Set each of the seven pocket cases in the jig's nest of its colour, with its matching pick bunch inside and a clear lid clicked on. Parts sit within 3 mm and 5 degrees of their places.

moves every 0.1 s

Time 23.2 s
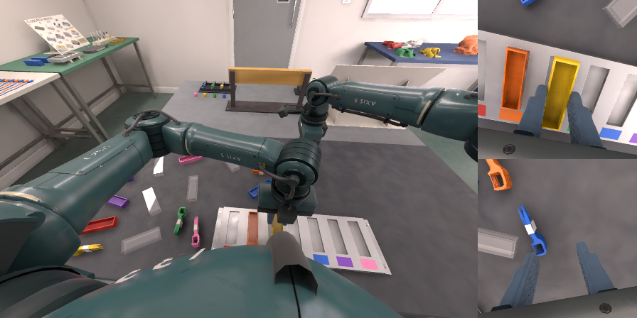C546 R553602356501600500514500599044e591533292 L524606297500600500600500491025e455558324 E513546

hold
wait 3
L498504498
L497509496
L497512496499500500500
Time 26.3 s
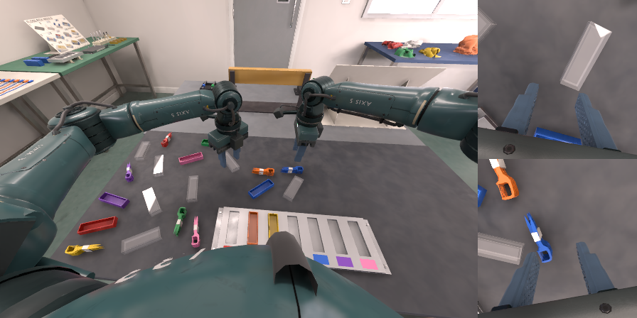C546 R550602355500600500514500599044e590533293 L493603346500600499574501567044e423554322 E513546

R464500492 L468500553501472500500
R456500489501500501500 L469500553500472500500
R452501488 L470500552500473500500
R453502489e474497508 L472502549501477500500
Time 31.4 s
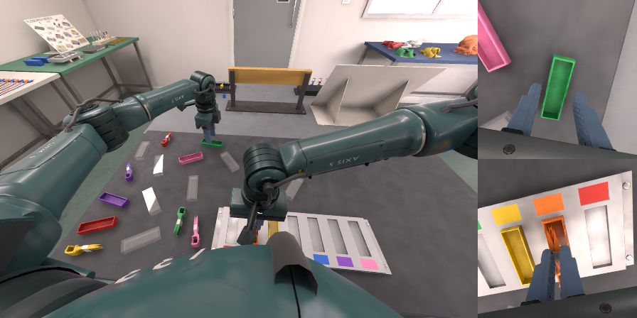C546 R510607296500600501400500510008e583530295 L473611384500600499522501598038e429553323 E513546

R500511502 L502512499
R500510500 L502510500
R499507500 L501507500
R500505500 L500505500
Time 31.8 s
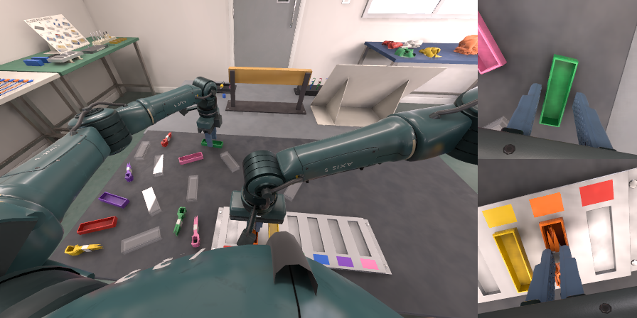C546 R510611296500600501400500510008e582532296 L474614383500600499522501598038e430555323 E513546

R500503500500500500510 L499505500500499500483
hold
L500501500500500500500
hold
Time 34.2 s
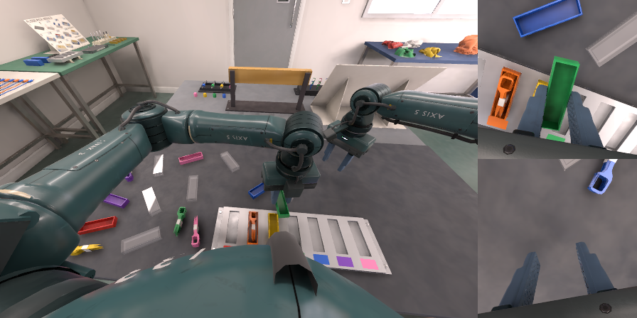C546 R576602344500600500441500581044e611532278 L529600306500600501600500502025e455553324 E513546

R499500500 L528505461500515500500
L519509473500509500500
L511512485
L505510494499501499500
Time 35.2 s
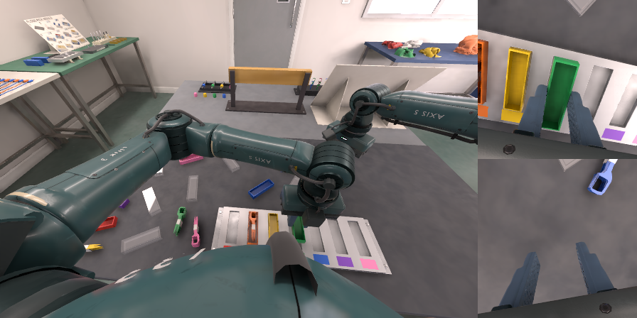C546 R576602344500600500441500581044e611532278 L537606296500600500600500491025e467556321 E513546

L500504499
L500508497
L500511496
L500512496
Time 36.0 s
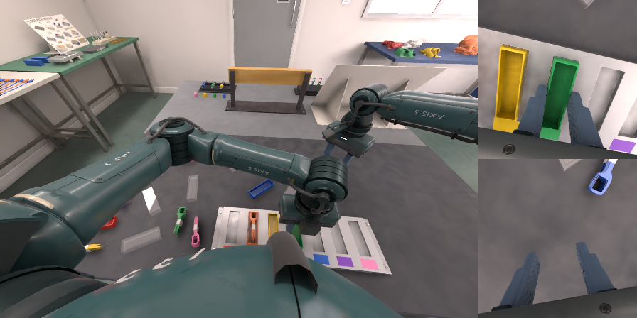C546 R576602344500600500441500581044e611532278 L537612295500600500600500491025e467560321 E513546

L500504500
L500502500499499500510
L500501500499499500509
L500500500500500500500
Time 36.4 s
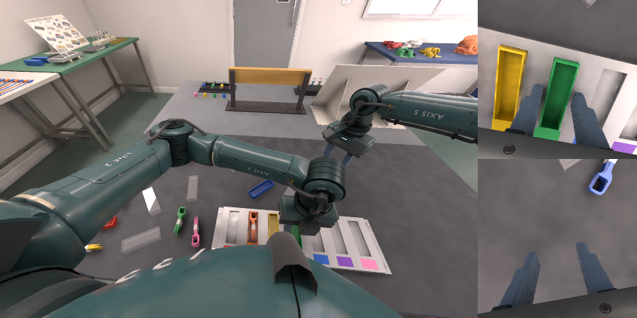C546 R576602344500600500441500581044e611532278 L537614294500600499600500492034e467561320 E513546

hold
L500498500
L500492500
L498484501500500500510
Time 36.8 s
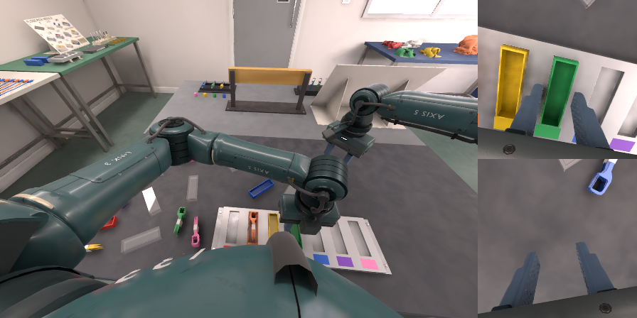C546 R576602344500600500441500581044e611532278 L537611294500600500600500491035e467560321 E513546

L489477505
L477474512500499500500
L463482519500498500500
R498500500 L453492523500497500500
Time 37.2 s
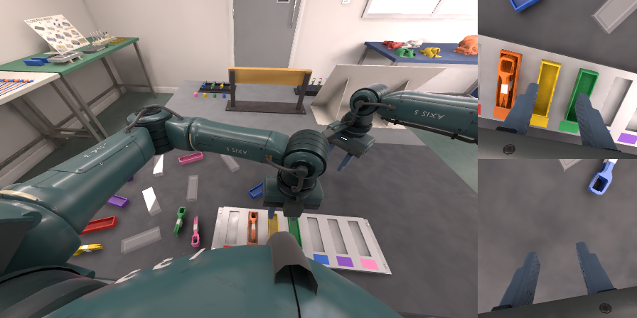C546 R576602344500600500441500581044e611532278 L527603299500600500600500493044e457555324 E513546

R492500498 L450498525500496500500
R484500496 L449499526499495501500
R473499493 L449500526499495501500
R462499490e488494510 L449501526500495500500
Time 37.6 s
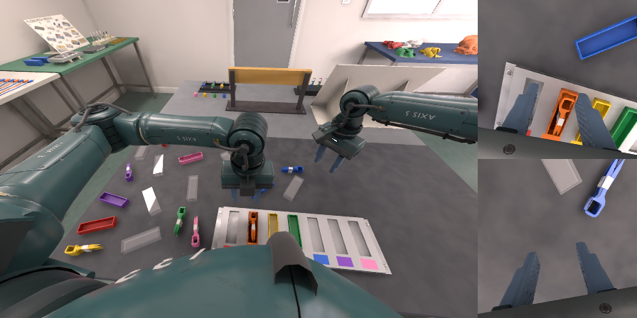C546 R567602341500600500441500581044e609532280 L502602312500600500600500501044e432554323 E513546

R453499488 L449501525500496500500
R450499487 L449500526500496501500
R448500486 L450500526500495501500
R447500486 L450500526500495501500
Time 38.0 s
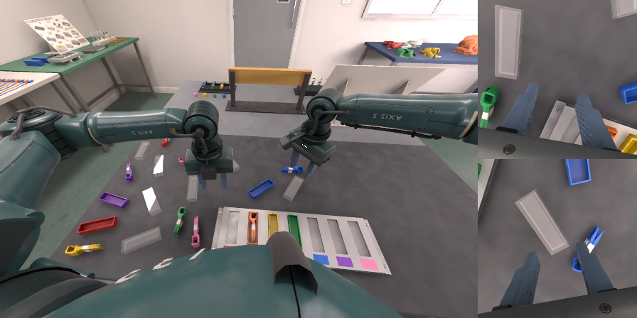C546 R548602336500600500441500581044e601530286 L483603322500600500600500507044e409552315 E513546

R447500486 L453502524500496500500
R448500486 L459505521500497500500
R452502487e470497514 L471509514
R459504489 L483510509501499501500
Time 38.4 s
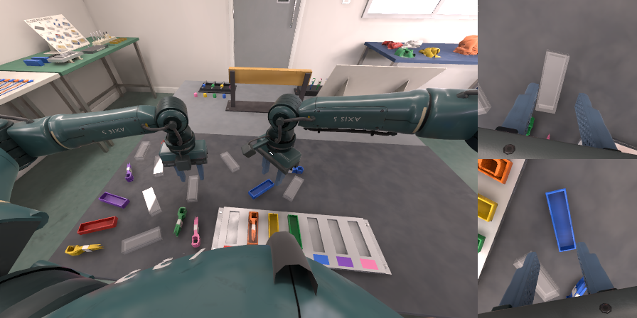C546 R523603330500600500441500581044e589529293 L465605331500600500599500511044e395551306 E513546

R472507493 L493507504
R483510496
R493507498 L500500500
hold
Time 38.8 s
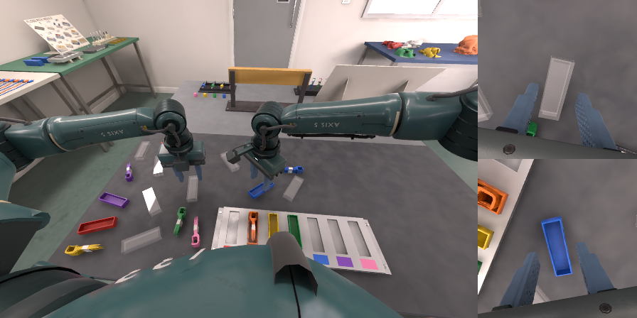C546 R517606328500600500441500581044e582531296 L464606331500600500599500512044e394551305 E513546

hold
R500500500
R500501500500500500494
R502506501
R505511503500501501500
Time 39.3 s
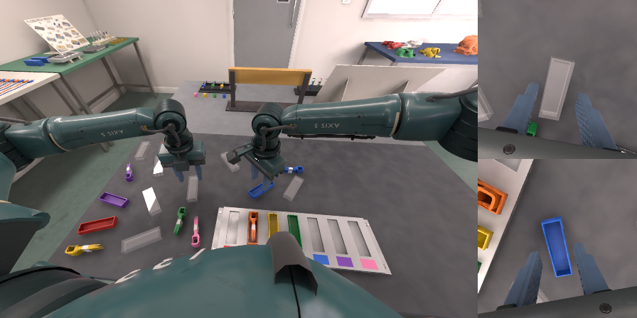C546 R517607328500600500441500581038e582532296 L464606331500600500599500512044e394551305 E513546

R506516503
R505519502500501500500
R502516501
R500510501500500500483
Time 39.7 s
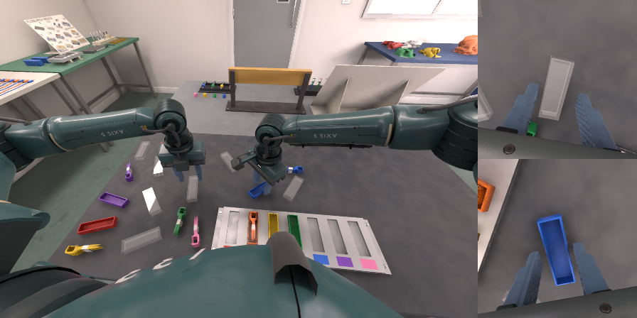C546 R519614329499600500443500582038e583536296 L464606331500600500599500512044e394551305 E513546

R500505500
hold
R500500500
R500499500
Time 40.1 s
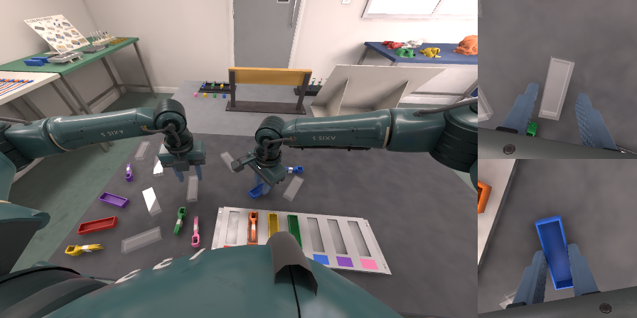C546 R519615329499600500442499582026e583536296 L464606331500600500599500512044e394551305 E513546

R500492500500500500493
R501484500500500500504
R504474495500498500500
R510468488500493500500
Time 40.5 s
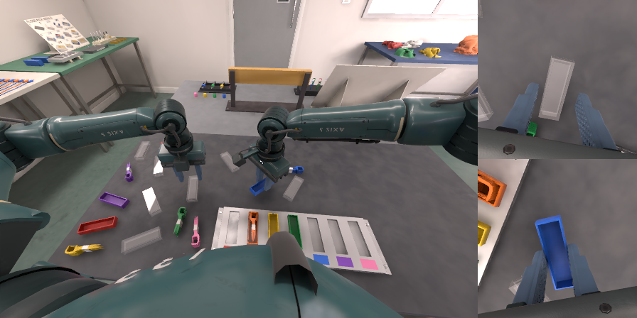C546 R520607328499600500440499580025e585533295 L464606331500600500599500512044e394551305 E513546

R520473476500485500500
R529483464500478500500
R533492458500474500500
R534497457500472500500e537492474
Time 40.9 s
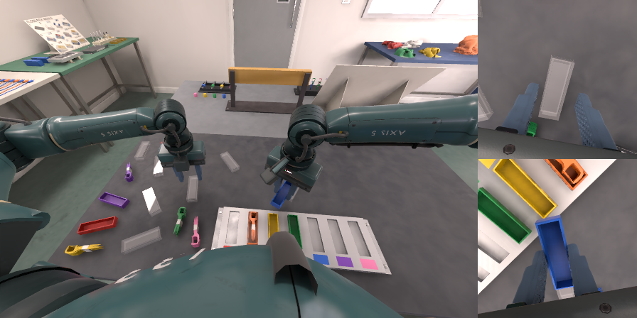C546 R530600315499600501420498560025e599527287 L464606331500600500599500512044e394551305 E513546

R534500457499472500500
R533501458499472500500
R531504461499474499500
R527508466500477499500
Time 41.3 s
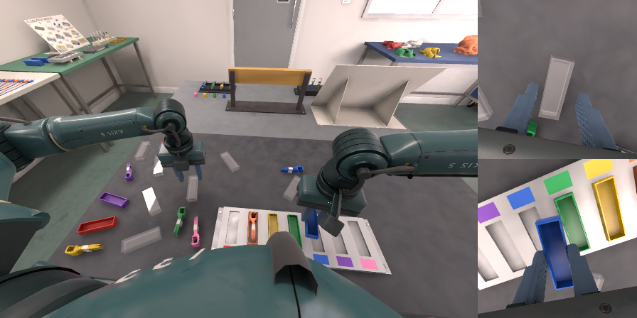C546 R546601295499600501402499519025e614526274 L464606331500600500599500512044e394551305 E513546

R518511477500485500500
R510512487499493500500
R504510494
R501506498
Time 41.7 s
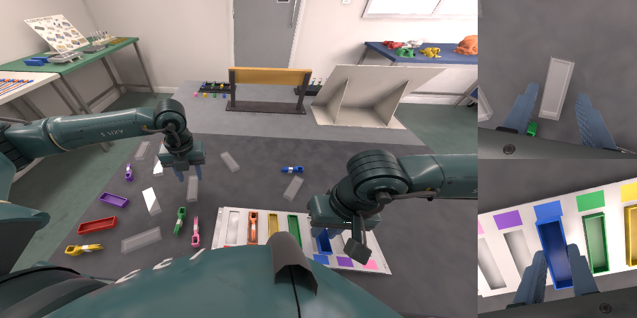C546 R550605290499600500400499509025e620529268 L464606331500600500599500512044e394551305 E513546

R500503500
hold
hold
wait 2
R501503504 L500503499500500500496
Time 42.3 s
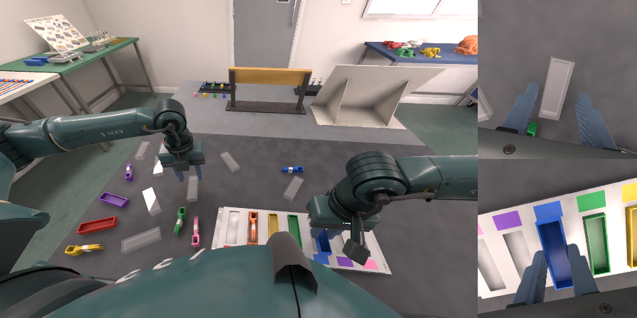C546 R550606290499600500400499509025e620529268 L464606331500600500599500512044e394551305 E513546

R501508508500500499500 L500506497
R501511509 L500509495
R501512508 L500511495
R501511504 L500513496
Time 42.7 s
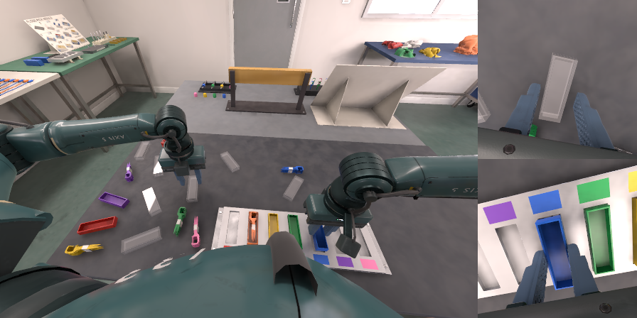C546 R551610294500600500400500509025e618532270 L464610330500600500599500511040e394552305 E513546

R501509501 L500513497
R500506501e499498502 L500510498
R500504500e498498502 L500508499
R500503500 L500506500499500500500
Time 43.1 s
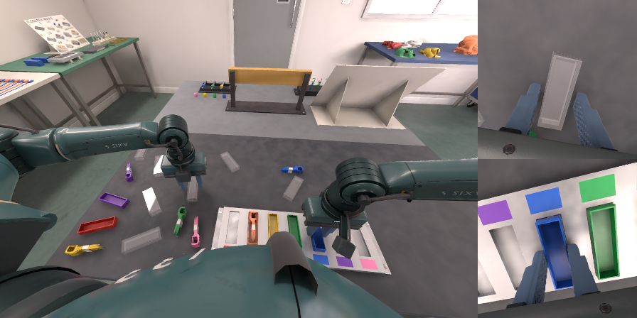C546 R551613294500600500400500509025e618532271 L464614329500600500599500512040e394554304 E513546

R500502500500501500510 L500505500499500500481
R500501500500501500509
R500500500 L500501500
hold
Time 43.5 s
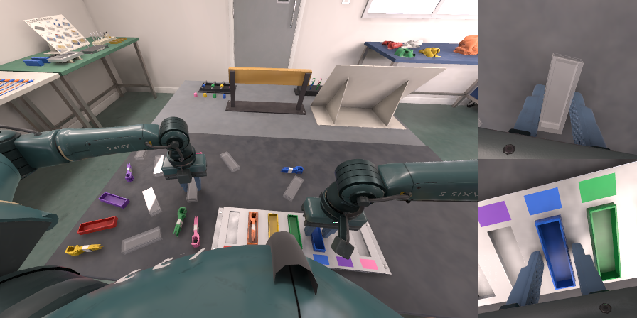C546 R551614294500600500401500510034e618533271 L464616329500600499599500512030e394554304 E513546

R500498500 L500498500
R500490500 L500492500
R500481503500501500492 L501483500
R498476514500506500500 L507472495
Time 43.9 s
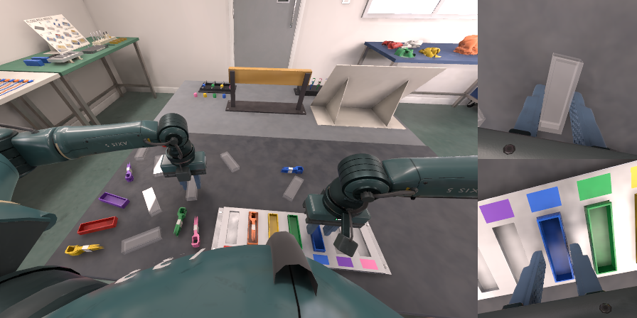C546 R551609294500600500401500511027e618531270 L464612329500600499599500512030e394553304 E513546

R496476527500514500500 L516467489500501500500e510489511
R494484540500528500500 L530474481500504500500e520492519
R494493549500540500500 L542485473500506500500
R493498553500545500500 L547494469500507500500
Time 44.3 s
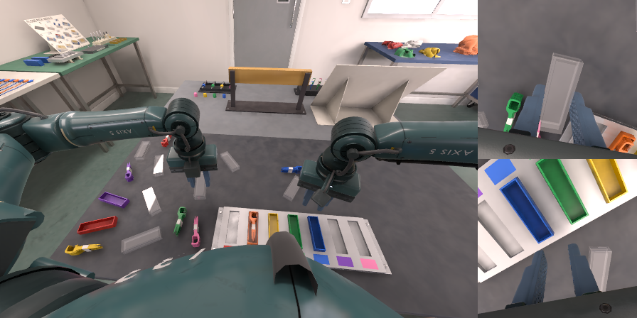C546 R549602310500600500412500548026e613527276 L476601321500600500600500507030e402550312 E513546

R493500553500546500500e475500523 L548498469500507500500
R492500553501546499500 L548500469499506499500
R493501552501546499500 L547500469499506499500
R493502548501543500500 L544501470500506499500
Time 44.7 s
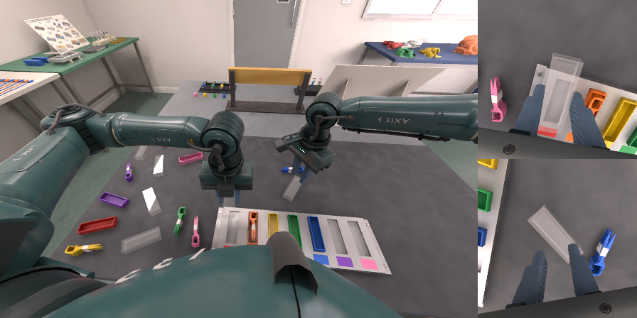C546 R545602333500600500463500593026e601529286 L497601307500600499600500497030e424554322 E513546

R494504543501539500500 L539503474500506500500
R496507532501526500500 L528505481500504500500
R498509521501512500500 L517507488
R499508510501504500500 L508507495
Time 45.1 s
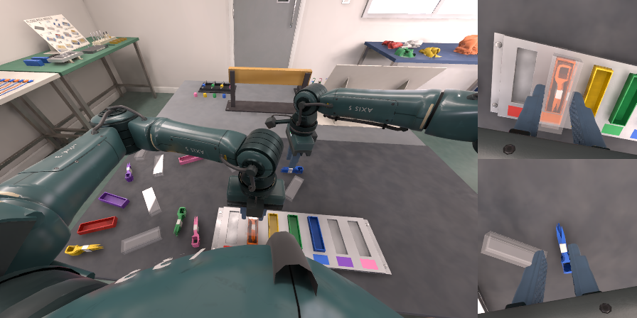C546 R543604347500600500502500600026e592532292 L509603299500600500600500491030e440556324 E513546

R499505503 L502505499
R500503500 L500502500
L500501500
hold
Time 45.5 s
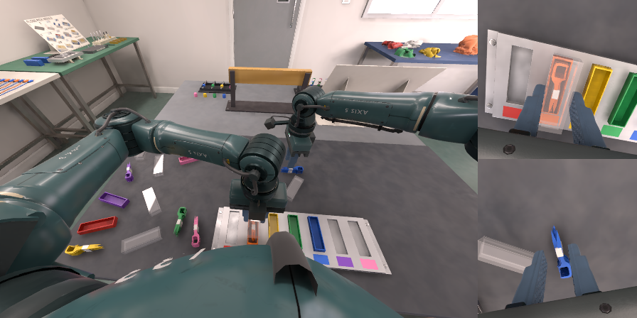C546 R543605348500600501503499600026e591533292 L510604298500600500600500491030e440557324 E513546

L500500500
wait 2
R500500500500500500495 L500502498
L499504497
L499506496
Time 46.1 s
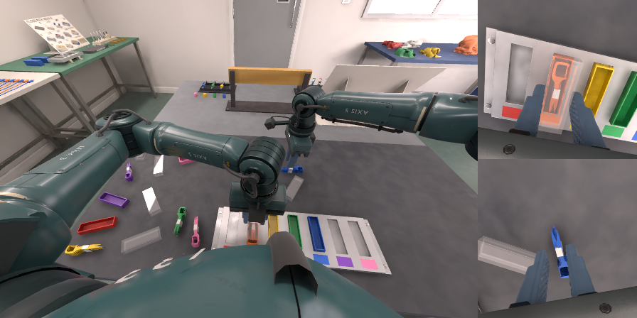C546 R543605348500600501503499600021e591533292 L510605298500600500600500491030e441558324 E513546

L499508496
L500510497
L500510499
L500509500
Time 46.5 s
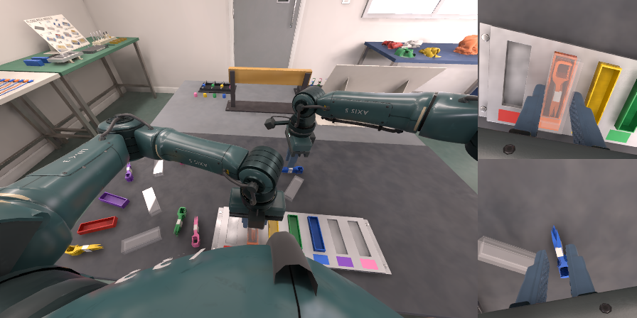C546 R543605348500600501503499600021e591533292 L510609296500600500600500491030e440560323 E513546

L500509500
L500508500
L500508500
L500509500
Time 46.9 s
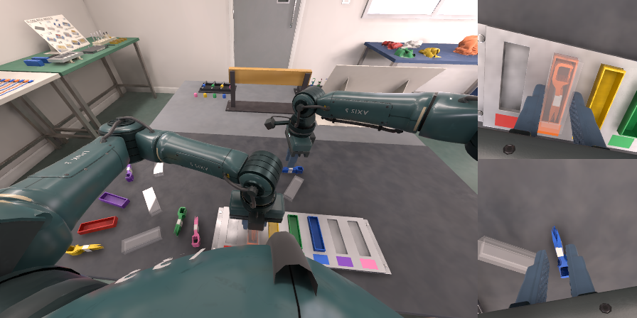C546 R543605348500600501503499600021e591533292 L510612297500600500600500491030e440561323 E513546

L500511500
hold
L500509500
L500505500
L500501500500500500510
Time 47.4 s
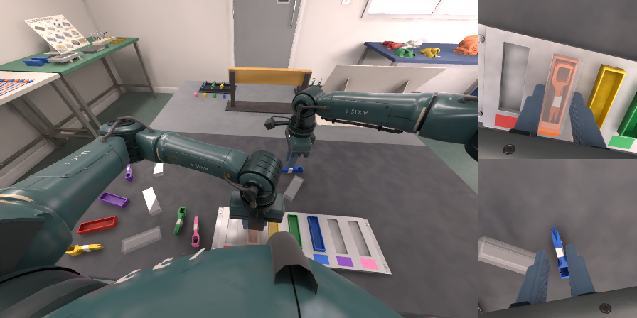C546 R543606348500600501503499600021e591533292 L510612297500600500600500491030e440561323 E513546

L500501500500500500508
L500500500
hold
R500499500500501500500 L500498500
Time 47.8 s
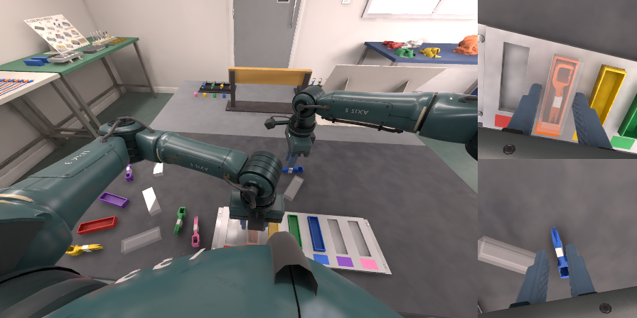C546 R543605348500600501503499600021e591533292 L510612297500600500600500491038e440561323 E513546

R500494498500507500500 L500491500
R501489493500514500500 L498483501500500500506e499488503
R503487481500526500500 L486480505500501500500
R505490469500536500500e520481486 L471481511500503500500
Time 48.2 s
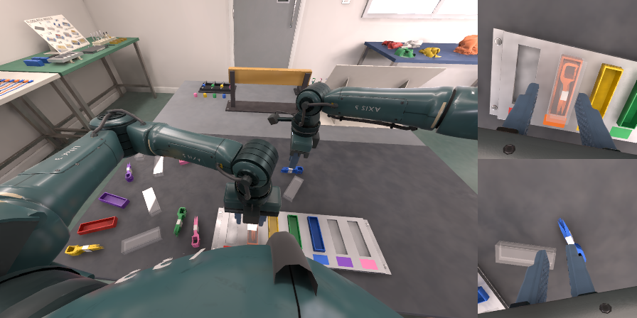C546 R544601342500600501532499595021e594530290 L506605298500600500599500490044e438557324 E513546

R506493459500540500500e523482483 L458487516500509500500
R506496452500541500500 L450494520500514500500
R507499449499542500500 L447499521500518500500
R507500449499542500500 L447500521500520501500
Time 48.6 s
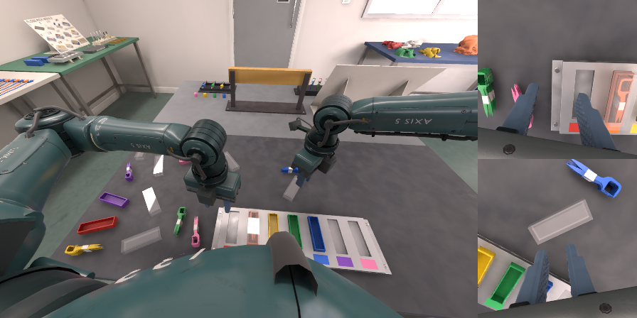C546 R547600322500600501581499558021e605523282 L484602307501600500595499468044e413552318 E513546

R507500450499542500500 L447501520500522501500
R507501450499541500500e519491479 L446500518500522501500
R507503455500537500500e516493481 L444500515500522500500
R506506461500532500500e513498485 L443500512500523500500
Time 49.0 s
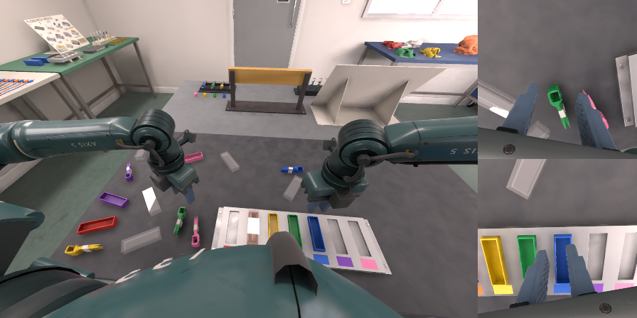C546 R550601302500600502600500505021e614519272 L460602314501600500580499439044e389548301 E513546

R503510473499520500500e509502492 L443501506500523501500
R502512485499509500500 L443501500500522501500
R501510494 L443501494500522501500
R500506498 L444500488501523500500
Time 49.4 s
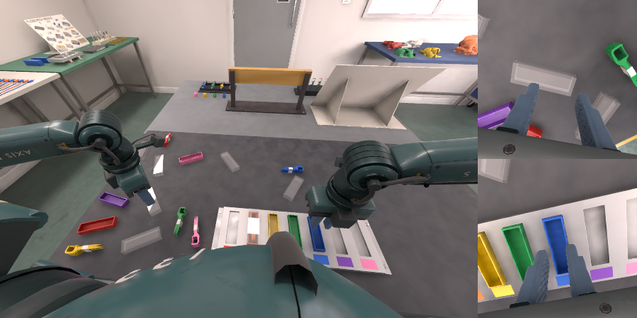C546 R551605296500600501600500491021e616521270 L436603313500600500555499417044e374542277 E513546

R500503500500500500500 L446500481501522500500
L448501477500521501500
L453503477500518501500e497486441
L459505479500514500500
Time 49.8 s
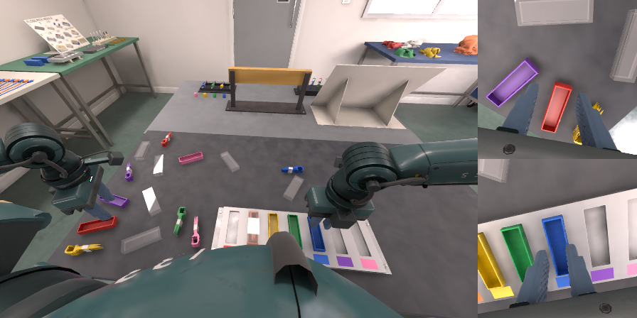C546 R551605296500600501600500491021e616521271 L414603304500600500529500404044e369533249 E513546

L470508485500508500500
L482510491499503501500
L492507496499501501500
hold
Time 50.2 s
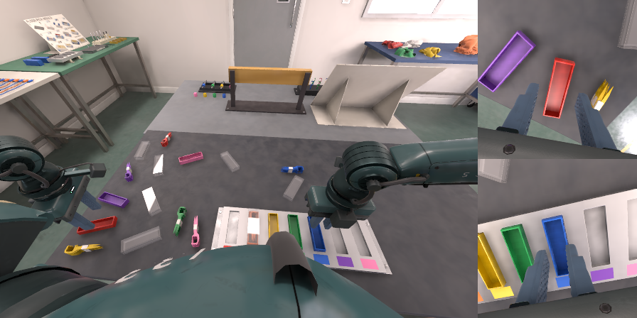C546 R551605296500600501600500491021e616521270 L407606300500600500524500403044e370530239 E513546

hold
hold
L498506499500500500494
L496511497500499500500
L495515497
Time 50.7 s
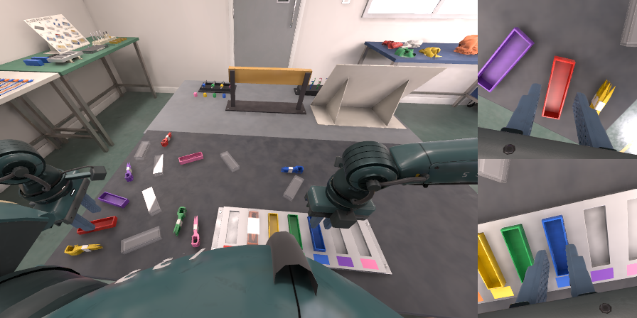C546 R551605296500600501600500491021e616521271 L406608299500600500525500403038e370530239 E513546

L497517498
L498515499
L500510500500500500483
L500504500
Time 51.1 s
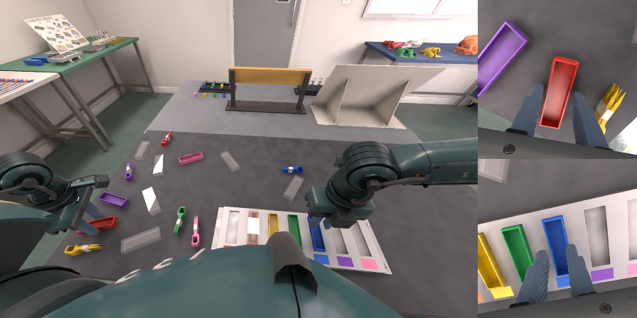C546 R551605296500600501600500491021e616521271 L406614299500600499525499403029e370530241 E513546

L500501500
hold
R500499501500502500505 L500499500
R500495506500509500500 L500491500500500500493
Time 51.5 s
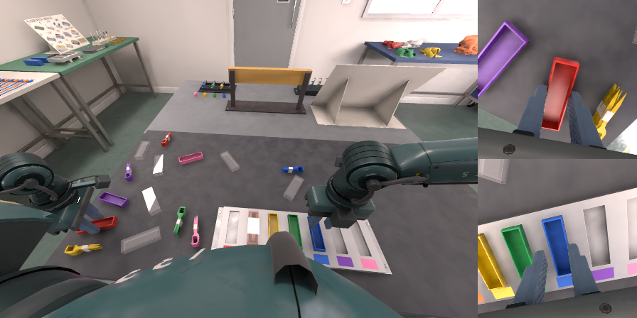C546 R551605296500600501599500488026e616521271 L406614299500600499525499403025e370530241 E513546

R499492513500518500500 L501481501500499500504e500502490
R498492527500530500500 L509471505500498500500
R498495541500540500500 L521467512500495500500
R498498551500544500500e481499519 L536476520500489500500
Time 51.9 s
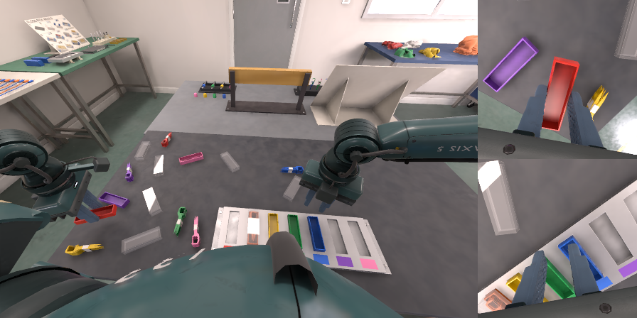C546 R550602310500600501582500443026e613521274 L412602303500600500531500405025e369532241 E513546

R498500556500545500500e477500522 L547487526500484500500
R497501558500545500500e475504523 L553495527500479500500
R497501557500545500500e474507522 L555498526500477499500
R498502553500543500500e473508521 L557500519500476499500
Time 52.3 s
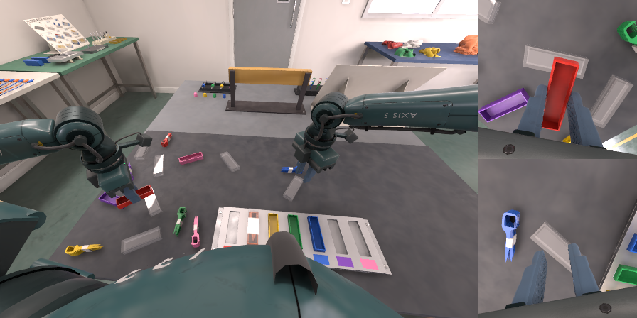C546 R549602332500600500536500407026e602522284 L432600312500600500555500417025e371539269 E513546

R498503548501538500500e474509519 L558500512500475499500
R498506535501525500500e479508514 L559500503500475500500
R499508522500511500500 L560500495500475500500
R500508510500503500500 L559500488500475499500
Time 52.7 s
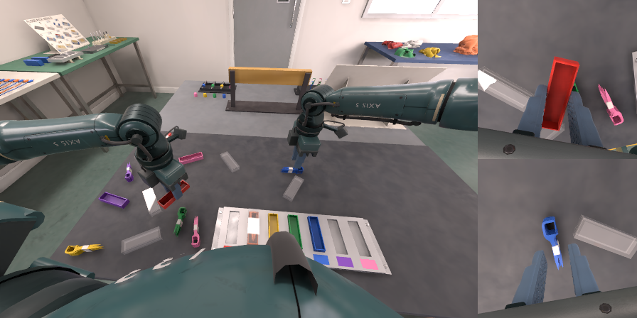C546 R548605348500600500497500400026e592526291 L460600314500600500584500446025e385546296 E513546

R500506503 L558500483500476499500
L557500479500476500500e553509545
L555500477500476500500
L552502479500479499500
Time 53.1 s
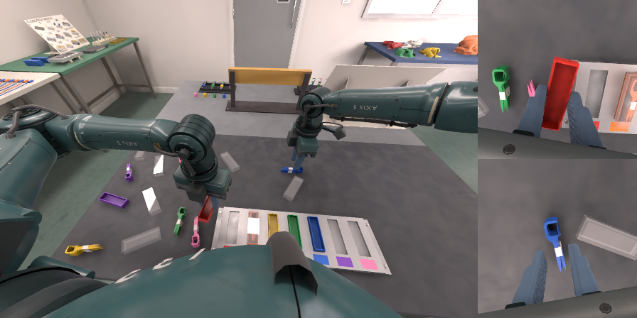C546 R548606348500600500497500400026e592527291 L482600306499600500597501474025e408551315 E513546

L546506481500484499500
L532510486500490500500
L518513492500495500500
L507511497
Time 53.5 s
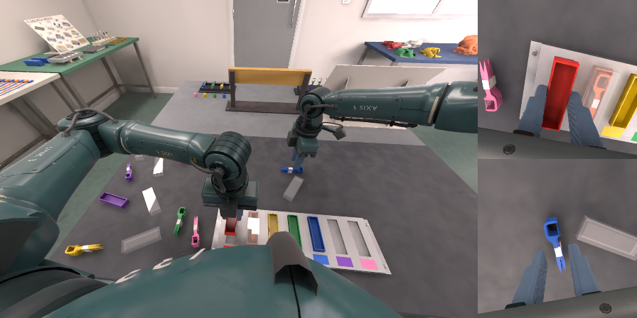C546 R548606348500600501497501400026e592527291 L497605300499600500600501491025e425556322 E513546

L502506499
L500502500
hold
hold
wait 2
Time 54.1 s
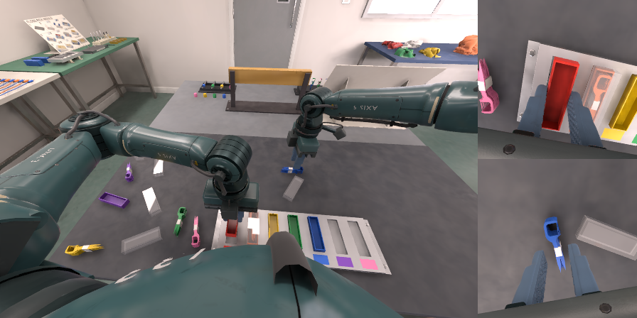C546 R548606348500600501497501400026e592527291 L497606300499600500600501491025e426557321 E513546

R499502501500501500497 L500504499
R497504501 L499508497
R496507500 L499511496
R496509500 L499512496
